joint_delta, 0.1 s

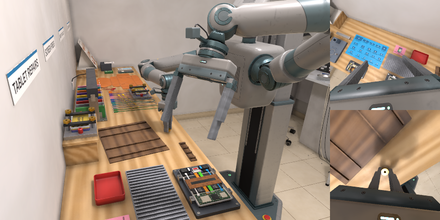R joints 75 28 -89 128 -104 93 -35, 428 -74 771, 0 0 -100, -71 -71 0, 27. L joints -12 123 19 108 -83 70 -117, 577 540 1103, 41 25 -88, 52 -85 0, 128. Torso joints 602. Base. Camera 783 1025 1361, -27 -88 -39, -96 29 1

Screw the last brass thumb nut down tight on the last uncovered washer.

R533507527514551517498490 B500500500
